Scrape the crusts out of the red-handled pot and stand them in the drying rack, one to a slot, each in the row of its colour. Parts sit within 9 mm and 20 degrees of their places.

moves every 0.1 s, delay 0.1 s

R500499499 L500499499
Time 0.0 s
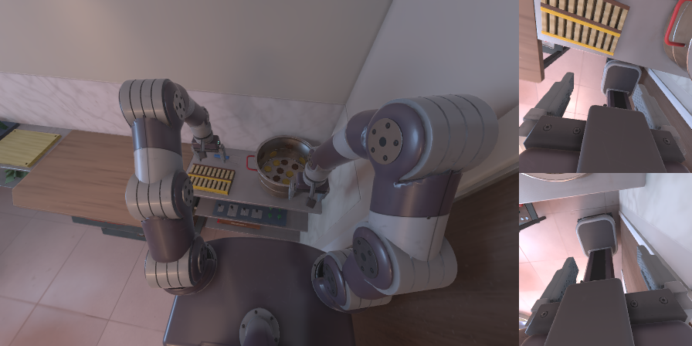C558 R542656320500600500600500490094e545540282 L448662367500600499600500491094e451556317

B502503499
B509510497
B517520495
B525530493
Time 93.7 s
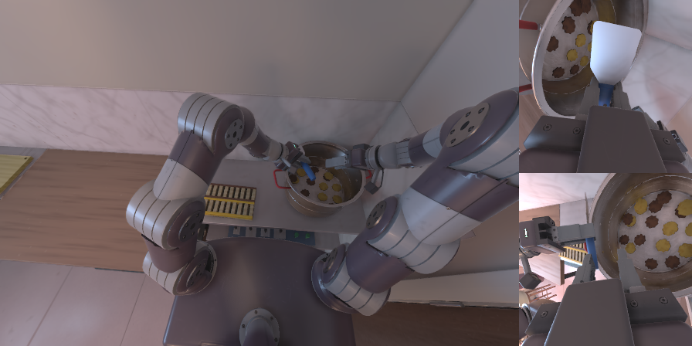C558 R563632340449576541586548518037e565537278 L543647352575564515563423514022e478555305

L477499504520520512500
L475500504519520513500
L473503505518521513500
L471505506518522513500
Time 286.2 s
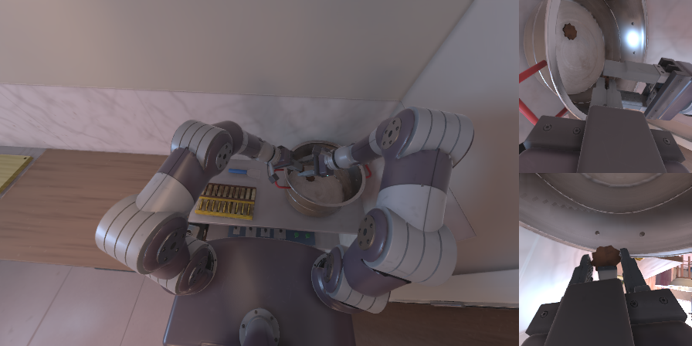C558 R541654351440574529496534406045e562555296 L539652350578562507561427469004e473567302

R500499499501500501510
hold
L499499499
hold
R501502501500500498504 L495497498500500501500
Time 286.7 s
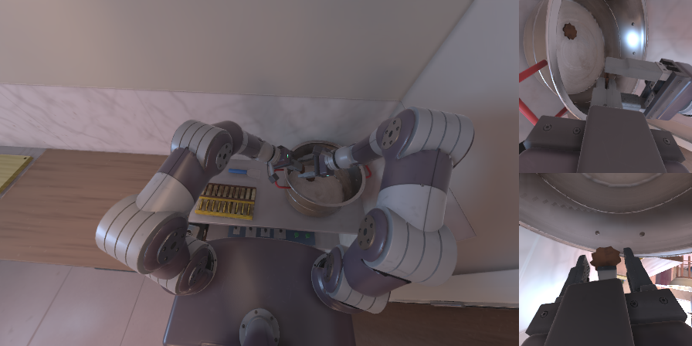C558 R541654351439574530496534406055e563555296 L539652350578562506561426470004e473567302

R504507503498500495500 L488493498500500502500
R509515506496500491500 L478491497499499507500
R514523510495500487500 L466492495497498515500
R517528513493500484500 L454500494495498522500
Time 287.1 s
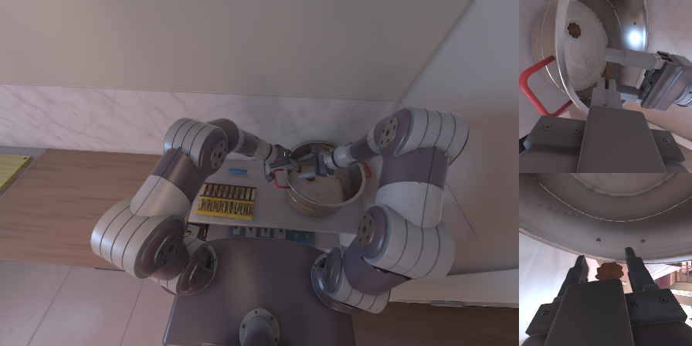C558 R544659353447580526499530405059e562558300 L532649349573568507566431472004e469561299

R520531514493499482500 L445511494495497524500
R521533516493499482500 L441521494496497524500
R521533516493500483500 L442528493496497523500
R522533516493500484500 L445534493496496522500
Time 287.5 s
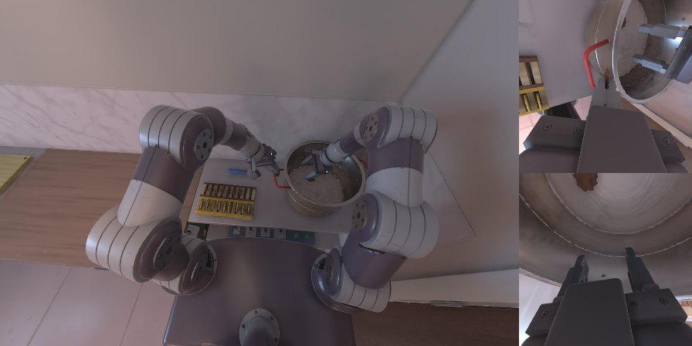C558 R553673360468593515507518402059e561566311 L509655346547588504587455479004e466555298

R522532516494499484500 L448538494497496522500
R521531516495499485500 L454539495498497522500
R519529514495499486500 L461539496498497522500
R516525510495500488500 L472534497498497519500
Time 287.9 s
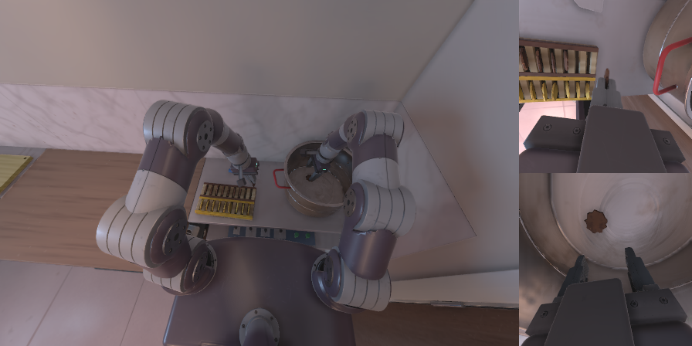C558 R563687367488599505511506401059e560578321 L488672344517598501597483485004e467559306

R510519506497500491500 L484525498499498513500
R505511502498500494500 L493514498501499508500
hold
L499500498
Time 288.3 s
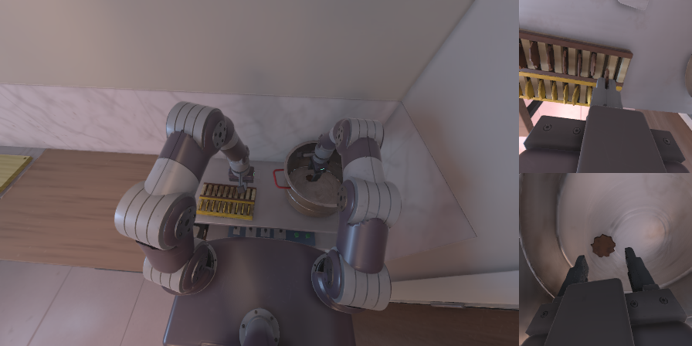C558 R566694369500600500511500401059e558584324 L482681343500600500599500488004e471563309

R500499499
L500500500
R500504500 L500504500
R499510501 L500512499
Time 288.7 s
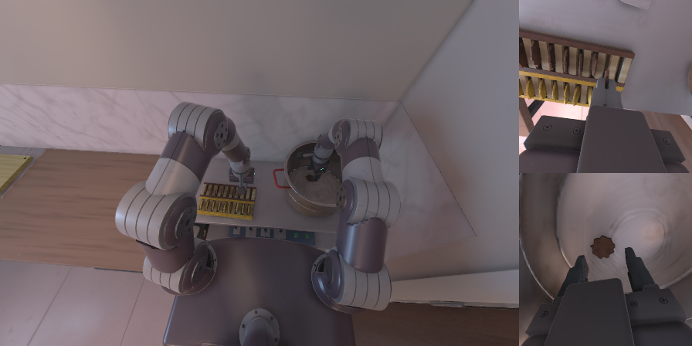C558 R567695369500600500511500401059e559585325 L482682344500600501599500488004e471564310

R498514501 L500518498
R499516501 L500520499500500500500
R499515500 L500519499
R500513499 L499517499
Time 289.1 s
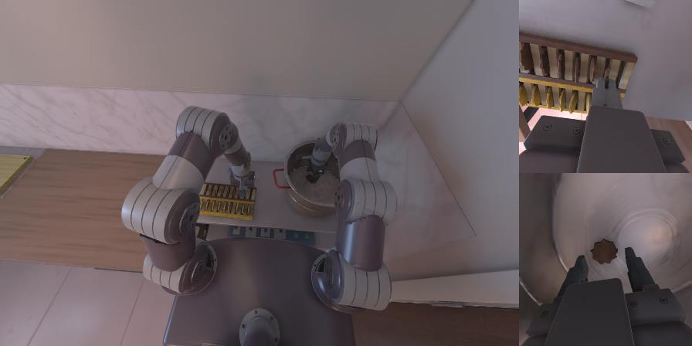C558 R566701370500600500511500401059e558591326 L482690343500600500599500488004e472570314

R500508499 L499512499
R500503499
L500500499
hold
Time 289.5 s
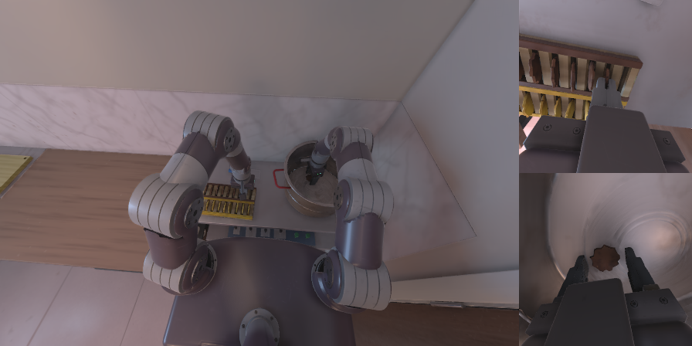C558 R566704370500600500511500401059e559593327 L482694343500600500599500488004e473573316

R499500499500499500482 L500500499500500500510
L500500499500500500509
hold
hold
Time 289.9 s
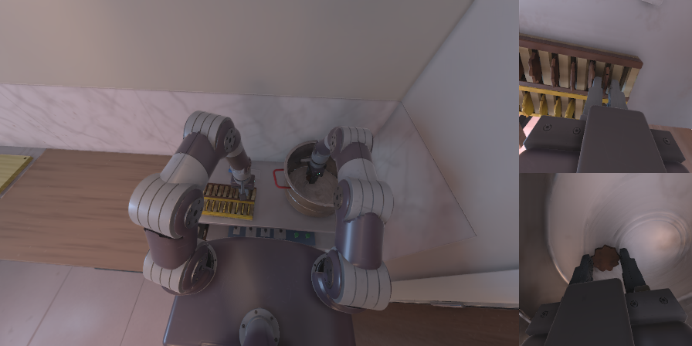C558 R566704370500600500512500401043e558593327 L482694343500600500599500488013e473573316

hold
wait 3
L500498500
hold
hold
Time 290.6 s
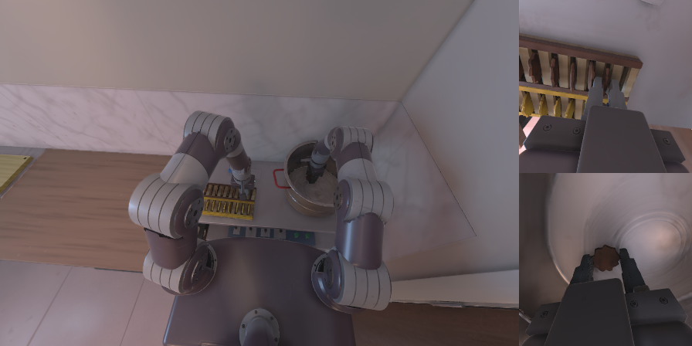C558 R566704370500600500512500401043e559593327 L482694343500600500599500488013e473573316

hold
R498492498501501502500 L501492500500501497500
R495482496503501505500 L504484500500501495500
R490472493505500509500 L510476500501502490500
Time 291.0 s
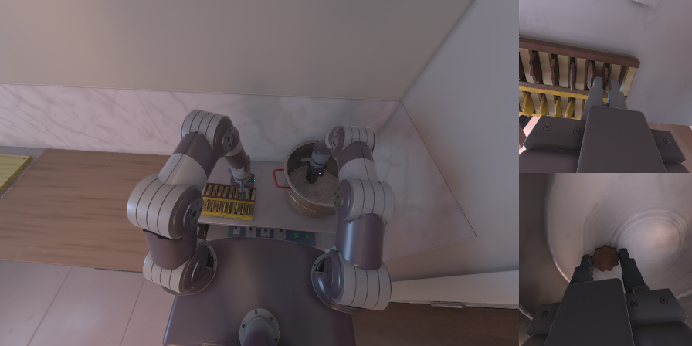C558 R565701369497600502511502401043e559589325 L483691343503600500599497487013e472570314

R485466487506501513500 L517471500502503485500
R481461484507501515500 L526466502502503482500
R479459482506501515500 L534463503502503481519
R478459482506500515500 L540462504502503482500
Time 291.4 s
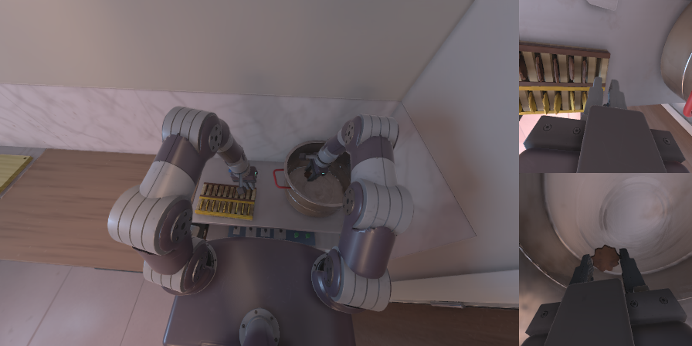C558 R558685364477597512508514401043e561573317 L494677345527596503595473483013e467563307

R478458482506500516500 L542462505502503482500
R479457482507501516500 L544463505502502482500
R479457482507501517500 L545464505503502482500
R480458483507500517500 L546466503503503482500
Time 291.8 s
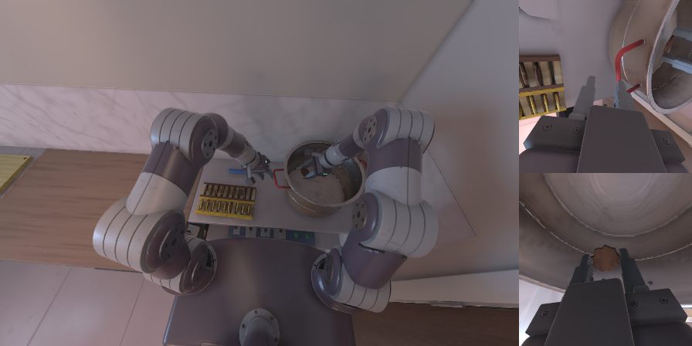C558 R548665355454585524501528404043e562561304 L515659348553584505583449477032e468560301

R481460484507500517500 L546468503503503481500
R484468487505500514500 L543473504503503481500
R489477491504499510500 L538479503504502482500
R493488496 L529490502503502485500
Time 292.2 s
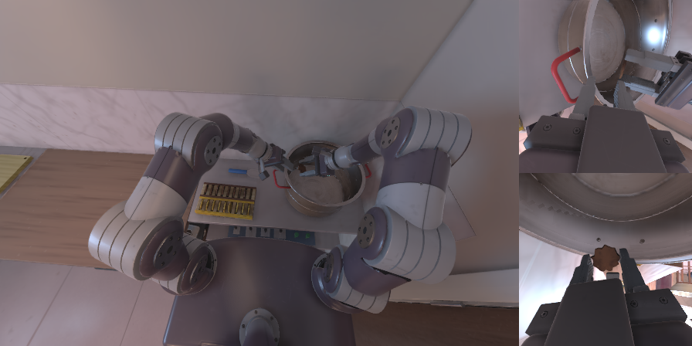C558 R542654351441575530496535406043e563555295 L531650349571570506568433472032e470562299

R497496498500500502500 L520498501502501489500
L515505500501500494500
L512507499
L507505499500500499500
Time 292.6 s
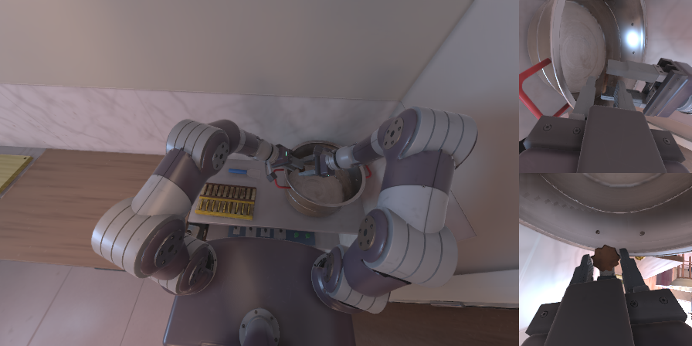C558 R542653351440574530496535406043e563555295 L539651350578562507561427470032e472567301

hold
hold
L499499499500500500492
hold
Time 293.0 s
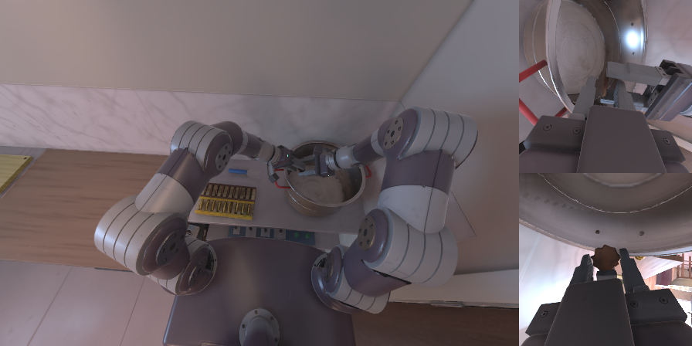C558 R542653351440574530496535406043e563555295 L539652350578562507561426470024e473567301

hold
hold
L499499499500500500476
hold
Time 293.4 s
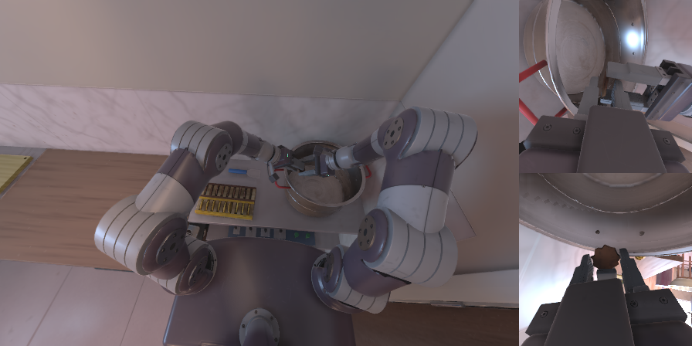C558 R542653351439574530496535406043e563555295 L539652350578562507561426471005e473567301

hold
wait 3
R499499499501500500510
hold
R500499499
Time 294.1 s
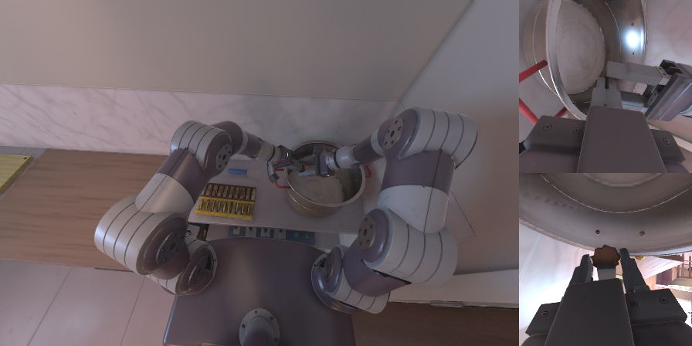C558 R541653351439573530496535406054e563555295 L539652350578562507561426470004e473567301

hold
R501498498500499498540 L494497498500500501500
R505497496500497494500 L486493497499500504500
R510494494500494489500 L472491495498499511500
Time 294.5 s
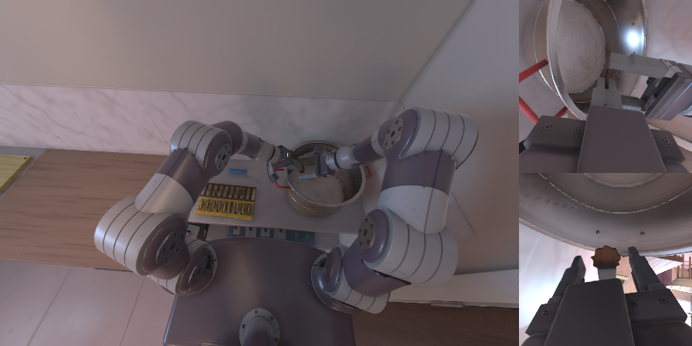C558 R542653350441575530498535406094e562554294 L537651349577563507562427471004e471565300

R516491491499491484500 L457495492496497519500
R520488488498488480500 L445504490495496525500
R524487487498486477500 L438517489494496527500
R526486487497485476500 L437531490495496527500
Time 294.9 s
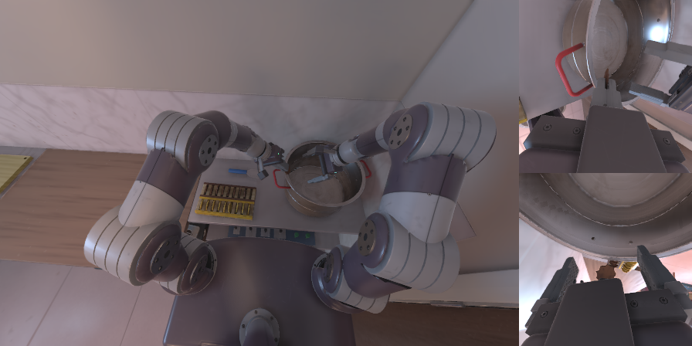C558 R550649347457588521520531407094e559547289 L518651347556583505581446477004e467555297

R526485487495484477500 L441542492496496527500
R525485487494484478500 L449547494496496527500
R524487488494485480500 L459548496497496527500
R520489489494487483500 L472542497498497523500
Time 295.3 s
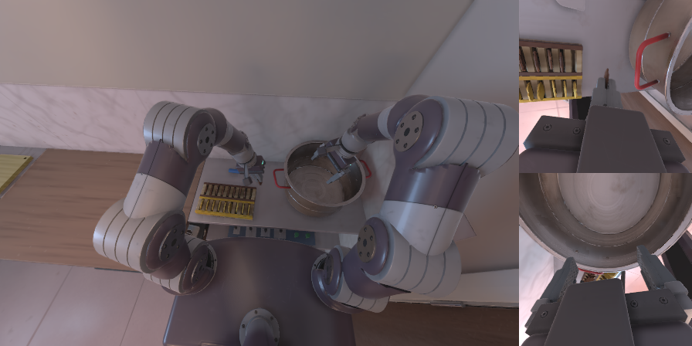C558 R561643341485599507549514414094e556542284 L495669344521598501597479485004e470559305

R515491492495491488500 L485531498499498516500
R508494494497495493500 L493519499500499509500
R503497496498498497500 L497508499
hold
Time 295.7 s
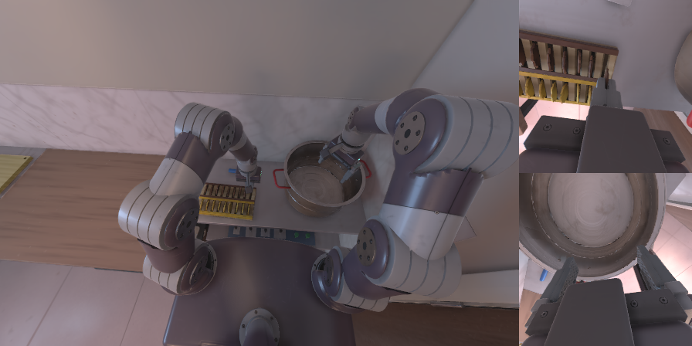C558 R567640338500600501560501420094e554542283 L489681343500600500599499488004e474564310

hold
hold
L500508499
L500516499
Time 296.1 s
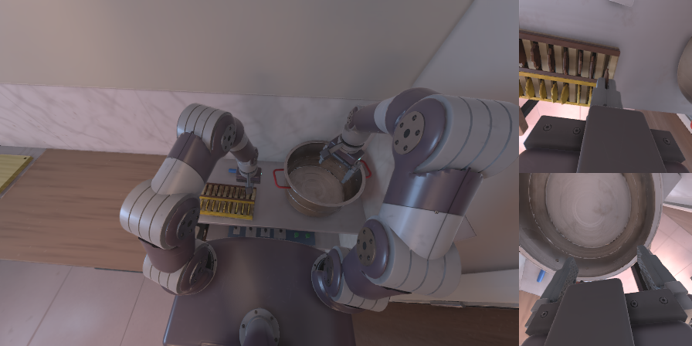C558 R567640338500600500560500420094e554542284 L489681343500600500599500488004e475565311

L500520500
L499520500
L499518499
L500514499501500500510
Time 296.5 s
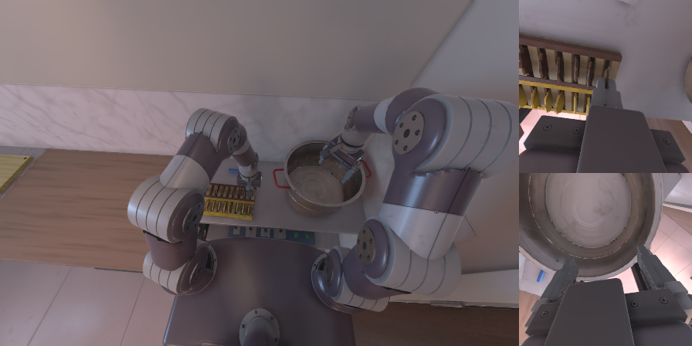C558 R567640338500600500560500420094e554542283 L489690343500600499599500488004e476572315

L500508498501500500509
hold
L499499499500500500500
hold
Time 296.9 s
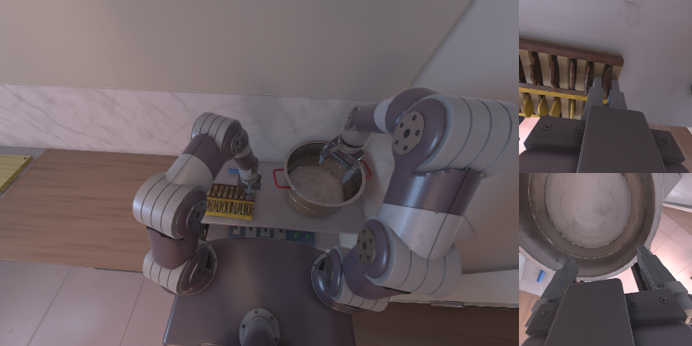C558 R567640338500600500560500420094e554542283 L489694343500600500599500487013e477573315

hold
hold
L500491500
L500481499
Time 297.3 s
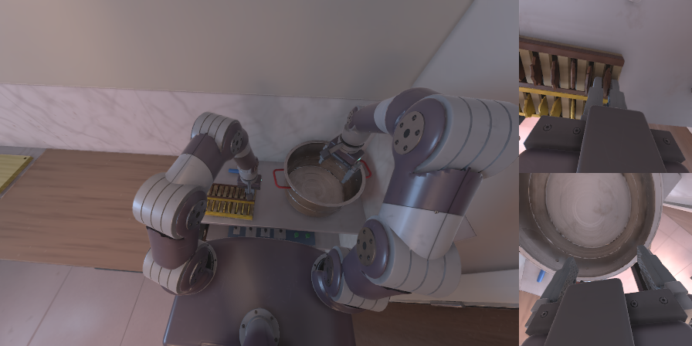C558 R567640338500600500560500420094e554542283 L489693343500600500599500487013e477572315

L500472499
L499466499500500500540
L499464499500500500540
L500464499499500500540
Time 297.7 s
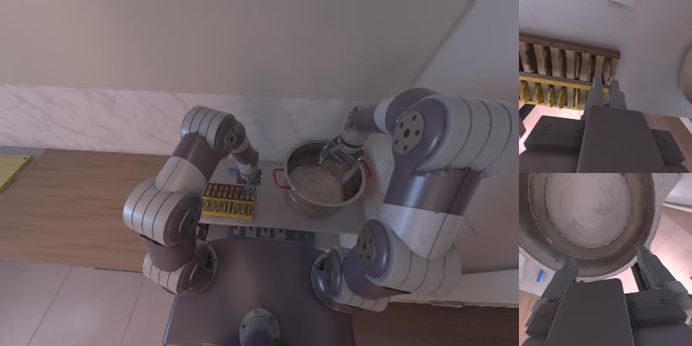C558 R567640338500600500560500420094e554542283 L489681343500600501599500487037e474562309

L500463500499500500540
L499464499500500500533
L499470499
L500478499
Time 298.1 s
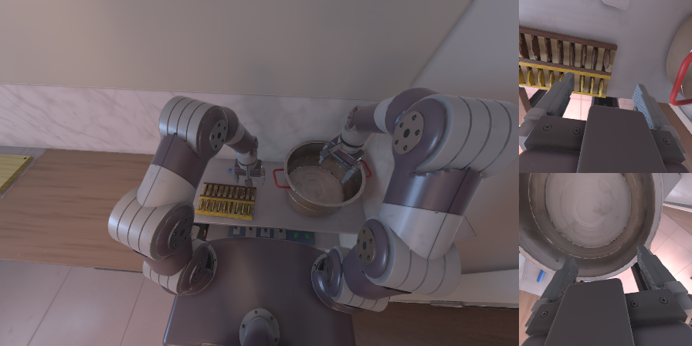C558 R567640338500600500560500420094e554542284 L489665343501600501599499487094e471554301

L500488499
L500496499
hold
hold
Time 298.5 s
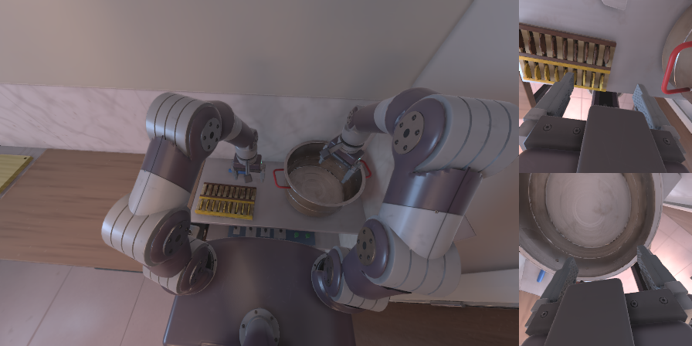C558 R567640338500600500560500420094e554542284 L489661343500600500599500487094e470552300

L499499499
hold
hold
hold
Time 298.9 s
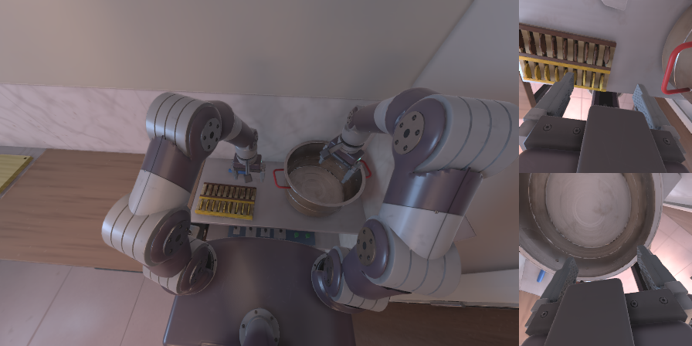C558 R567640338500600500560500420094e554542284 L489661343500600500599500487094e470552300

hold
hold
hold
hold
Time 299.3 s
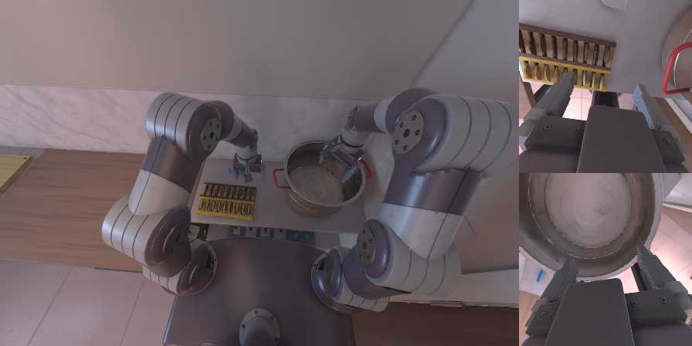C558 R567640338500600500560500420094e554542284 L489661343500600500599500487094e470552300

done
